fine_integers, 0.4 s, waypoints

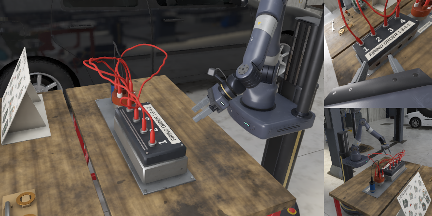R 489 174 213, 66 -30 -69, -42 -91 -1, 60. Base. Camera 1002 1025 779, -36 -80 -49, -92 39 3
48894,17371,21324,26825,-5994,11469,6018,0,0,0

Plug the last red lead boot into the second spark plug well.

done
